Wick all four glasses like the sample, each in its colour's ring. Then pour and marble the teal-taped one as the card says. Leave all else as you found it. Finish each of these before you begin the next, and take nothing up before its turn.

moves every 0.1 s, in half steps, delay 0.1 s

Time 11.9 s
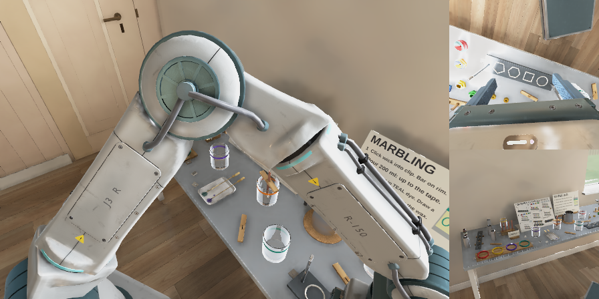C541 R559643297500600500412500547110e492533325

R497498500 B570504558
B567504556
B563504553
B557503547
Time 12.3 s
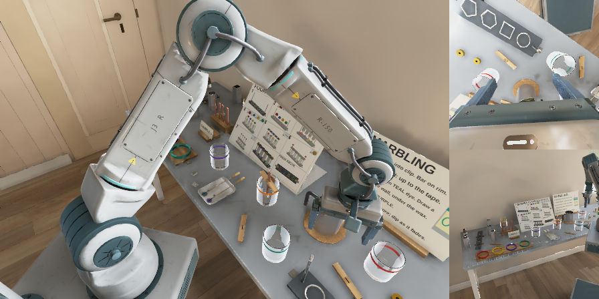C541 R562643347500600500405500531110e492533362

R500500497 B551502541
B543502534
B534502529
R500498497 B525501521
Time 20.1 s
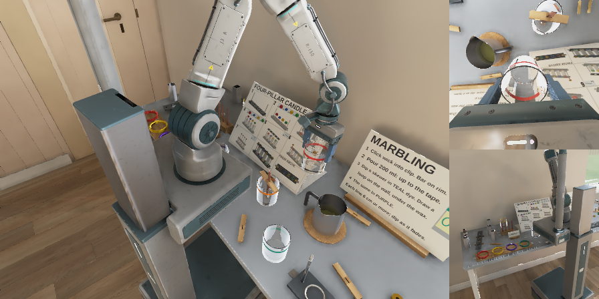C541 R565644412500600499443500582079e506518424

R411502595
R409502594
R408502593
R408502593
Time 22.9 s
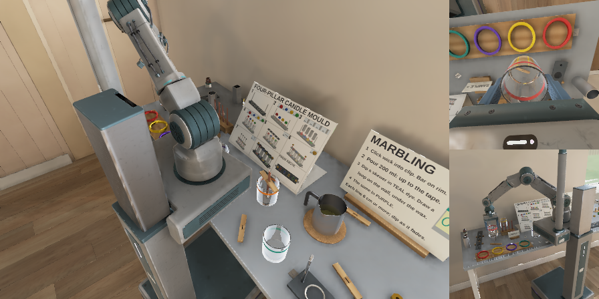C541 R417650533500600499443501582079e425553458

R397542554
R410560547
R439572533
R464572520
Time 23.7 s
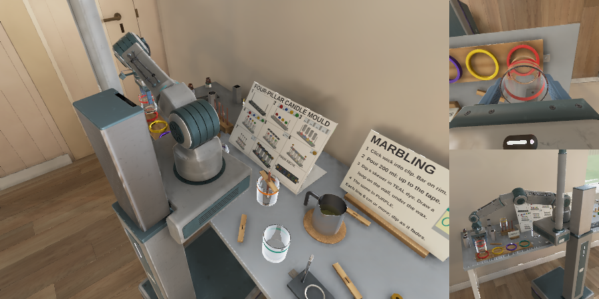C541 R393671545500600499443500582079e419580468

hold
hold
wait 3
R501496498
hold
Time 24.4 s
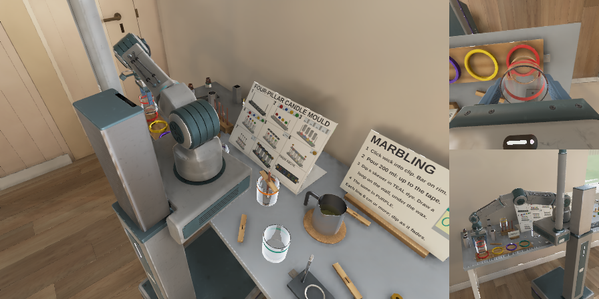C541 R393671545500600500443500582079e419580468

hold
hold
R492512491
R485526483
R485532483501498498500
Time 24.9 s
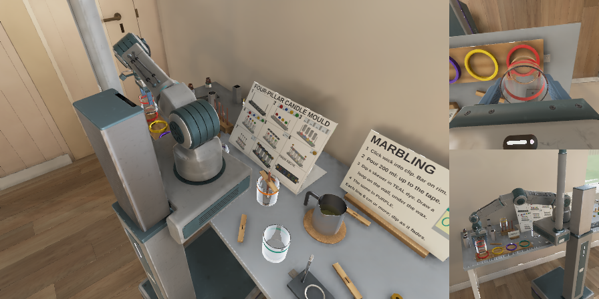C541 R392673544500600500443500582079e418580467

R492528494
R498522499500500500500
R500518500
hold
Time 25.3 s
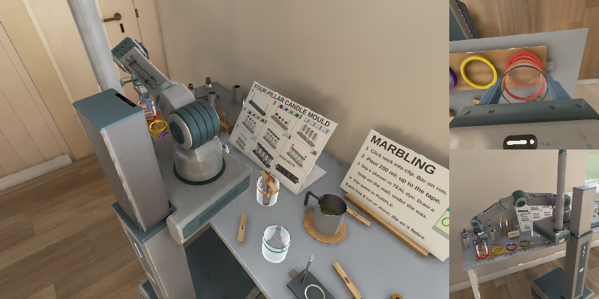C541 R390679543500600500443500582079e417583467

R501502498
hold
hold
R501504498500500500521
hold
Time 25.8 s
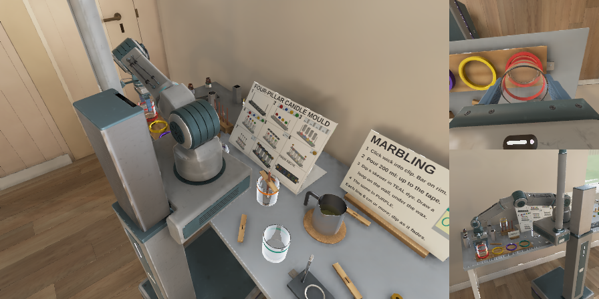C541 R390679543500600500443500582079e417583468

hold
hold
R500484500
R500462500
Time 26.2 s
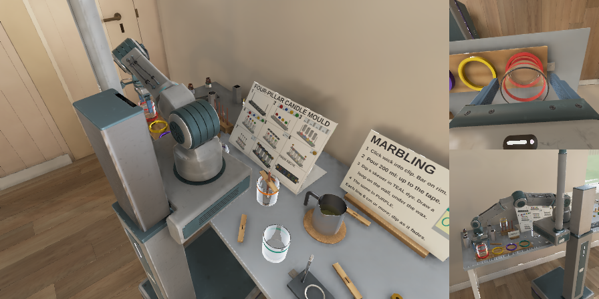C541 R390679542500600500443500582100e417583467

R503446500500498500500
R511444499500494500500
R532450495500484500500
R564460489500470500500e520436488
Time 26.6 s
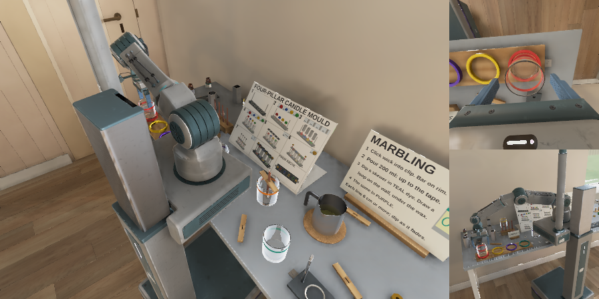C541 R392669542500600500440500580100e418574466

R593468484498456499500e533428487
R612476480498444499500e548426494
R617482479498436499460e561428499
R621488478498430499460e568436504
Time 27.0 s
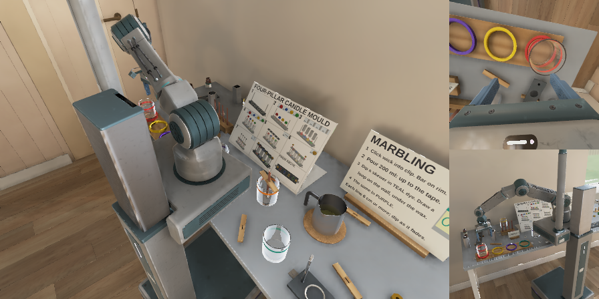C541 R412663539500600500417500555100e428559464

R621490478498426499460e574444506
R621490478497424500470e578450504
R620490479499426502500
R620490479500426500500
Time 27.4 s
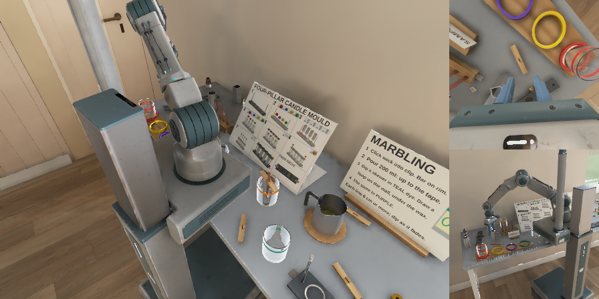C541 R437661535500600500400500505030e444548466

R620490479498430499500
R620490479498436499500
R609492481498446499500
R589494483500458500500
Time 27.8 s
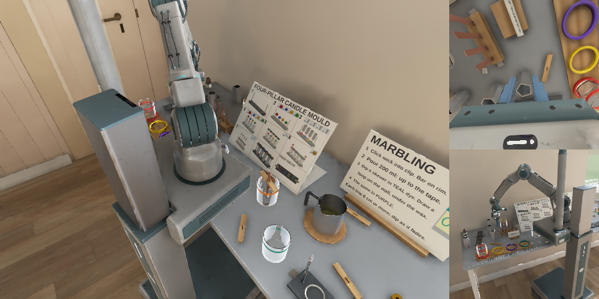C541 R462659531500600500409500458030e462541466

R563496488500472500500
R542496492500484500500
R521498496
hold
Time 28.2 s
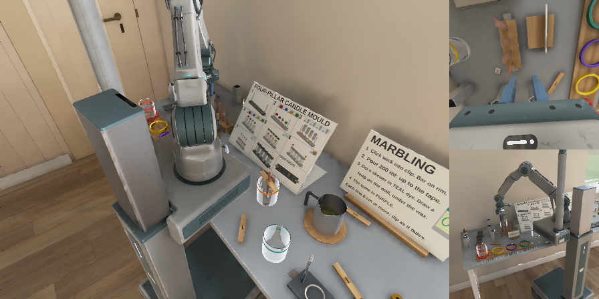C541 R474658529500600501419500442030e469539465

R500500500498500499500
hold
hold
R521508512500500500508
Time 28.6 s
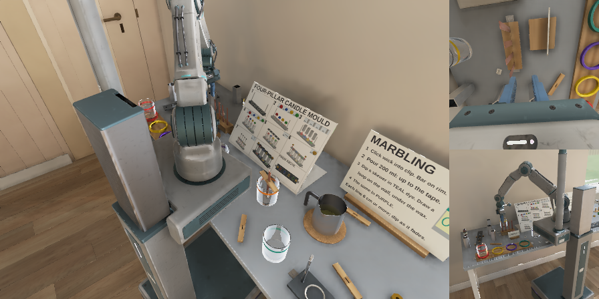C541 R475658529500600500419500442030e468540465

R538518522
R537536521
R522550514e508534529
R509564505e501540531
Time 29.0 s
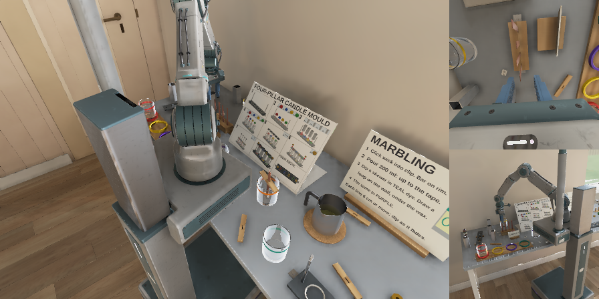C541 R481663533500600500419500442038e472546470

R504566501e502540530
R501552498e503530522
R500532500e503518512
R500514500e501508506
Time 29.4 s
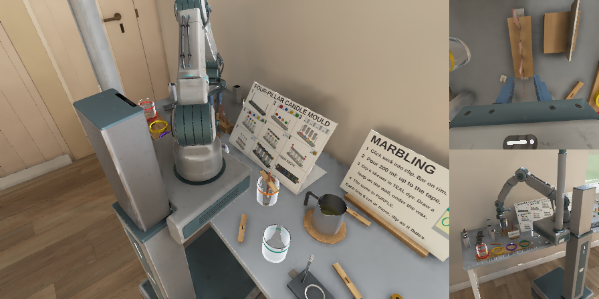C541 R481675533500600500419500442038e472552475

Re499504502
hold
hold
R500498500500500500462
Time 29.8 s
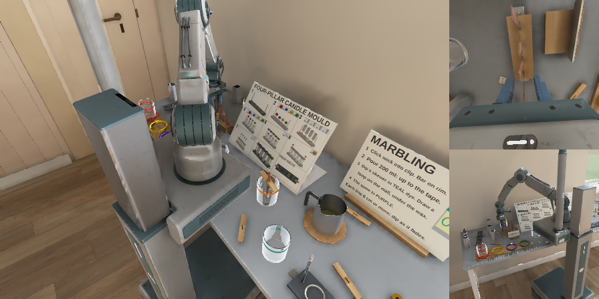C541 R481676533500600500419500442038e472552475

R500500500
hold
hold
R498496499
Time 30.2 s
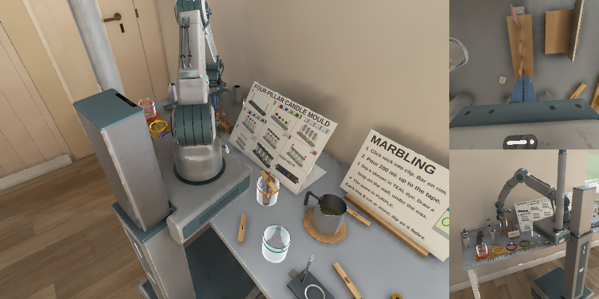C541 R482676533500600500419500442001e472552475

R498474499
R500448500
R504438508500508503500
R513446523499518502500
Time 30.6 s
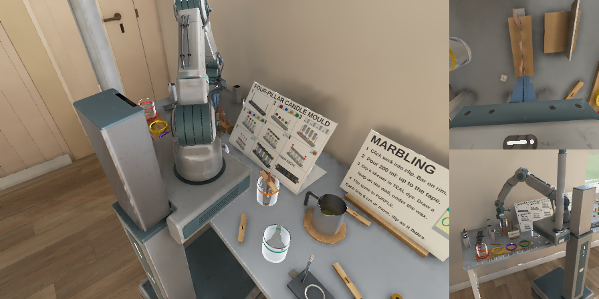C541 R481669534500600500418500442001e472548472

R530472553500534500500
R540500576500546500500
R541526575500548500500
R532538560500540500500
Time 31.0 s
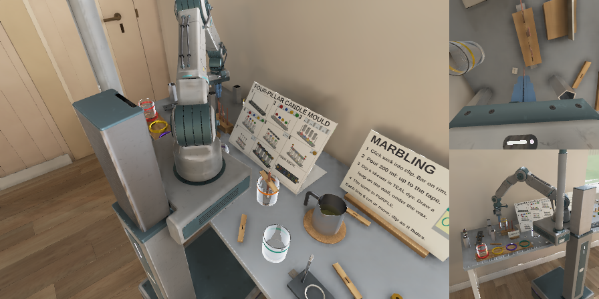C541 R487665546500600500406500465000e474556478

R517536536500526500500
R508528516501514498500
R503516502
hold
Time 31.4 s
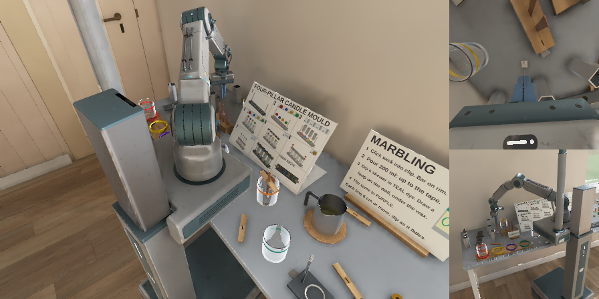C541 R491672552500600499402500482000e474564482

R500498500502500501500
R500498500
R501500498
R500502490
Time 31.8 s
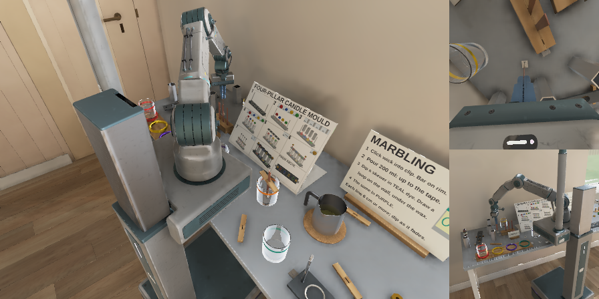C541 R491672552500600500402500482000e475564482

R498506483
R497508488
R497512498
R499514504
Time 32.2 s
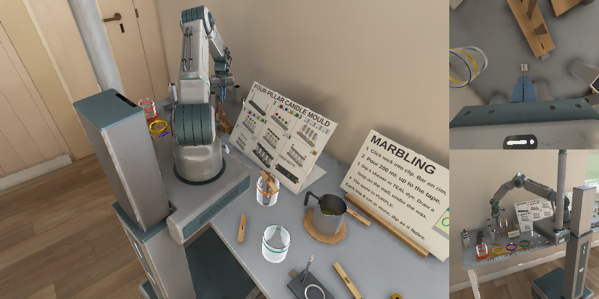C541 R490674550500600500402500482000e474563481

R500512503
R500508503
R500508503
hold
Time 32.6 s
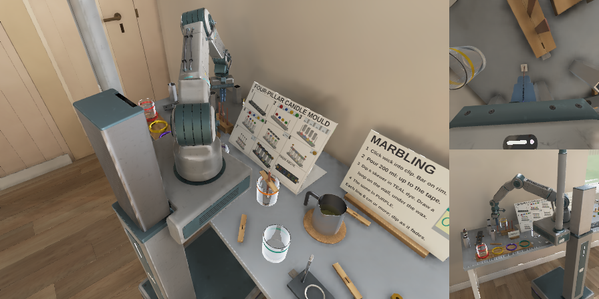C541 R490676551500600500402500482000e475565482

R500502500
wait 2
R500498500
R500494500
R500494497
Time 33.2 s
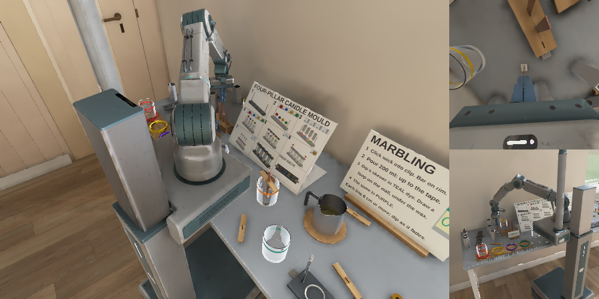C541 R490676551500600500402500482000e475565482

hold
R500506500
R500510503
R500510503
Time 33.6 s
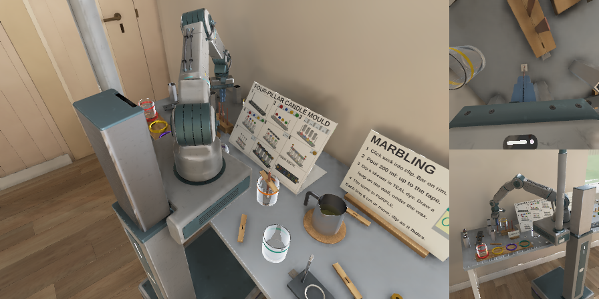C541 R490677551500600500402500482000e475565482

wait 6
R500502500
hold
hold
R500508500e493506502
R500516500
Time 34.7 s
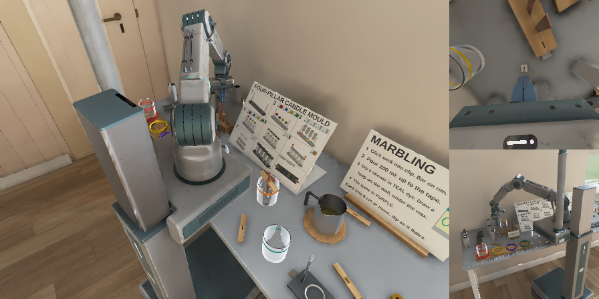C541 R490677551500600500402500482000e474566483

R500524500
R500530500
hold
hold
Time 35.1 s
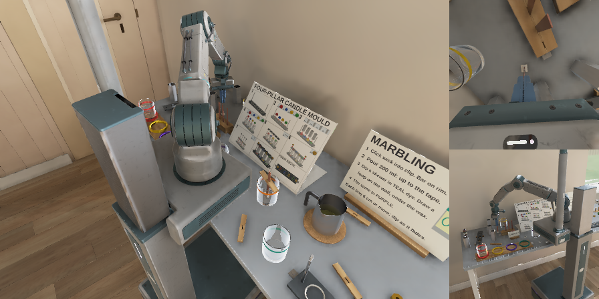C541 R490678551500600500402500482001e474567483

R500504503
hold
R500504503
hold
hold
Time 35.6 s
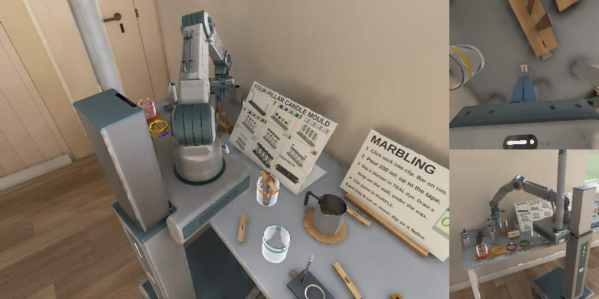C541 R490678551500600500402500482001e474567483

R502494501
R500486500
R500482500
R500486500
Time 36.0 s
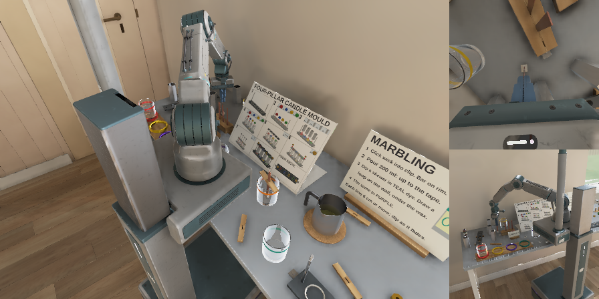C541 R490676551500600500402500482001e474565482

hold
R500498500
hold
hold
hold
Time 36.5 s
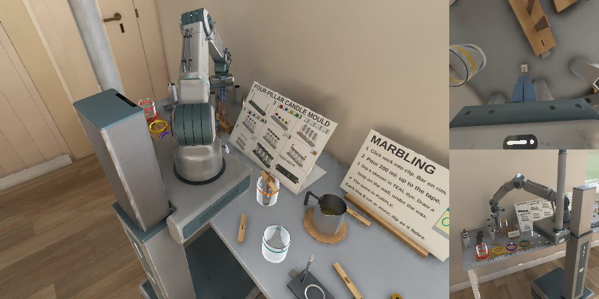C541 R490674551500600500402500482001e474565482

R500474500500498500500
R496444499500496500500
R484412498500494500500
R467398497500492500500
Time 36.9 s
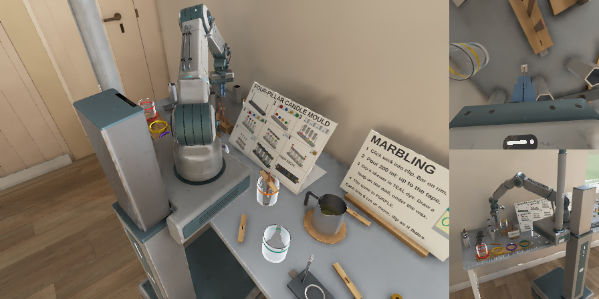C541 R489664551500600500402500480001e473558479

R441400497500490500500
R421414494500488500500
R399438493500486500500
R385458492500486500500
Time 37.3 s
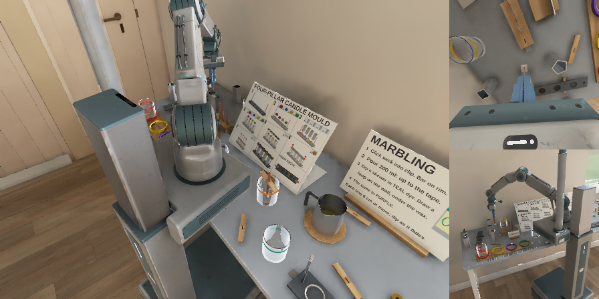C541 R473646550500600501404500471001e466548472

R378478491500484500500e438490482
R378490491500484500500
R375496492500484500500
R375496492500486500500
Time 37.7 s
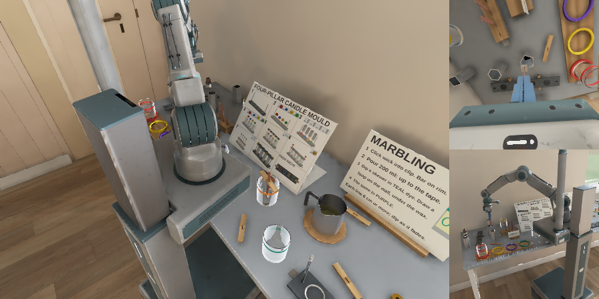C541 R448643548500600501408500460001e454547468

R376496490500486500500
R378496491500484500500
R375496492499484502500
R375498492499486502500
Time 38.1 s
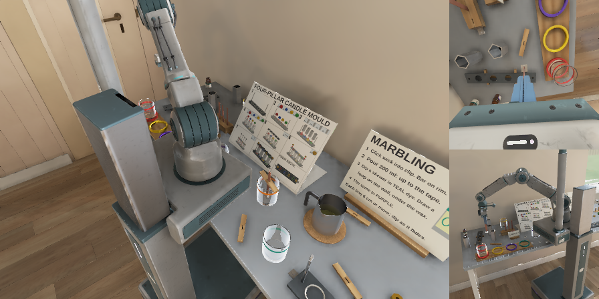C541 R421642546500600500413500450001e443550467

R378502491500488500500
R382506492500488500500
R399514493500490500500
R424522494502494501500
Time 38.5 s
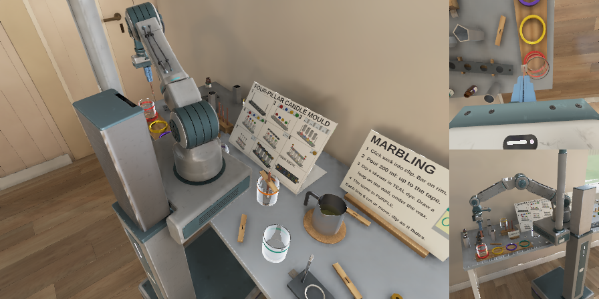C541 R397643543500600500418500443001e432559467

R455522496
R478518498502498501500
R493510499
hold
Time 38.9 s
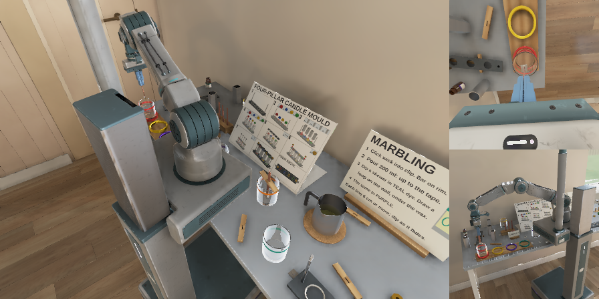C541 R391647543500600501419500442001e429563468

hold
hold
hold
R501522498498500499500
R501546496
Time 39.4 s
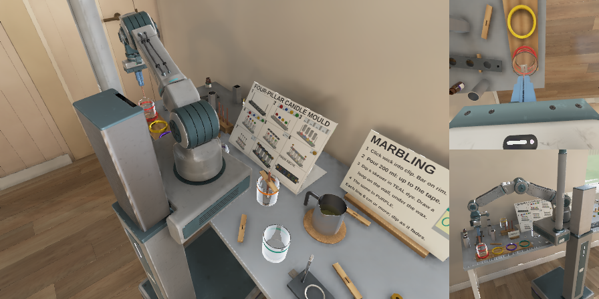C541 R391649543500600500419500442001e429564468

R501572496e485530506
R500580497
R500576497
R502560501
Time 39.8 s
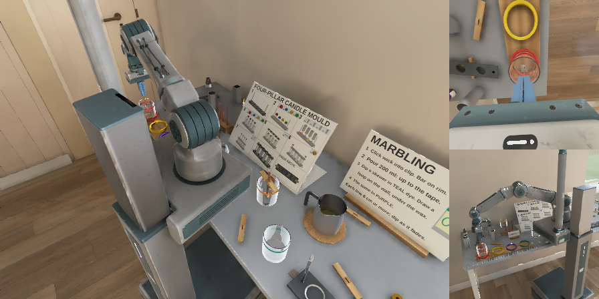C541 R391664542500600500419500442001e426571470

R502540501
R500524500
R501516498
R501514498
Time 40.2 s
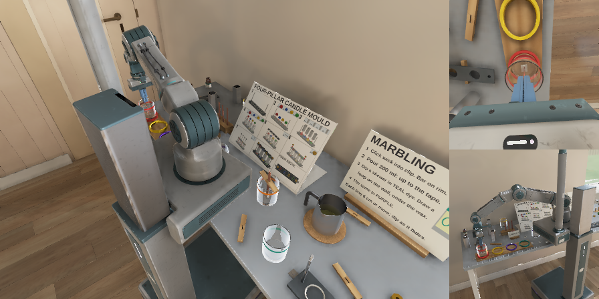C541 R391671542500600500418500442001e426574471

hold
hold
R500508500500500500515
hold
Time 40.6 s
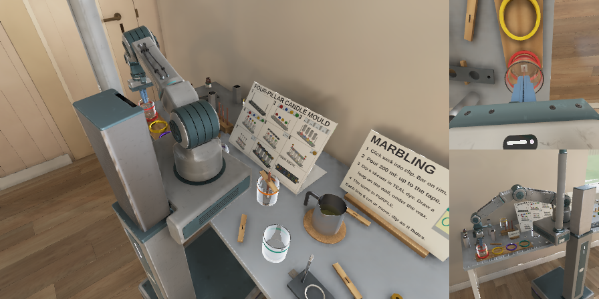C541 R391671542500600500418500442005e426574471

hold
hold
R501482498
R500456500
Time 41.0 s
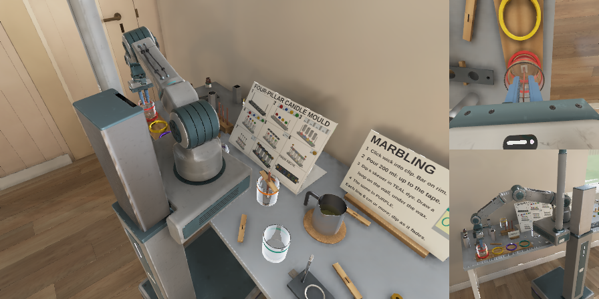C541 R391671542500600500418500442016e426574471

R500432500
R500420500
R511426496500502500500
R531440489500508500500
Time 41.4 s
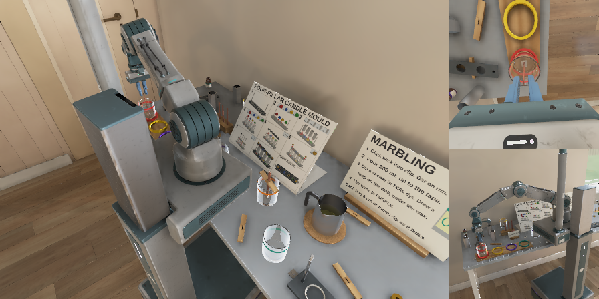C541 R391656542500600500418500442016e428566468

R562456479500514500500
R591464467500518500500
R613472459498522499525e541418466
R623478456498526499500
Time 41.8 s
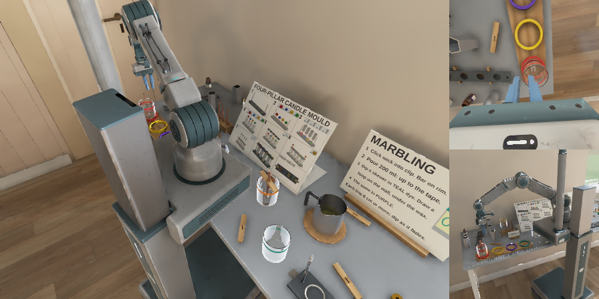C541 R409648536500600500412500453017e435550463

R621484458500528500500
R621488458500528500500
R623488456500530500500
R622486453498532499500
